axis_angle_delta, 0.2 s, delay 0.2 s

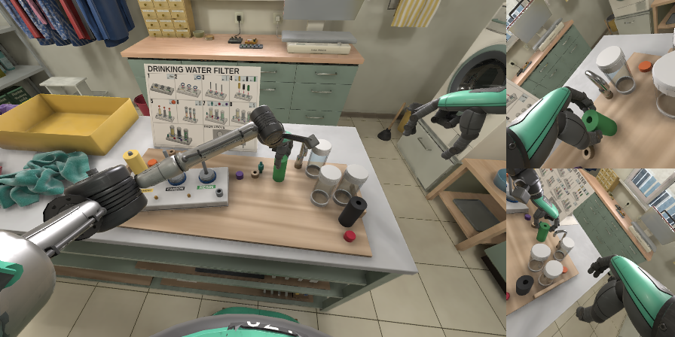R 472 -326 1122, 2 1 -100, 86 51 2, 68, tips 15 5 124, 24 89 125, 6 89 125, -10 40 66, -22 39 60. L 549 -23 953, 0 0 -100, -94 34 0, 37, tips 16 -20 125, 24 -71 125, 7 -72 126, -10 -40 66, -21 -39 60. Base. Head 7 45. Camera 99 10 1392, 67 9 -74, 12 -99 -1

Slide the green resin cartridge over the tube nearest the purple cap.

right position: 0.0 0.0 0.0; thumb: 0.0 0.0 0.0; index: 0.0 0.1 0.0; middle: 0.0 0.0 0.0; ring: 0.0 0.0 -0.1; little: 0.0 0.0 0.0
left position: 0.0 0.0 0.0; gripper: 1.9; thumb: 0.1 -2.6 -0.7; index: -0.1 1.0 -0.3; middle: -0.1 1.2 -0.4; ring: 0.0 0.0 -0.3; little: 0.0 0.0 -0.2
base: 0.0 0.0 0.0
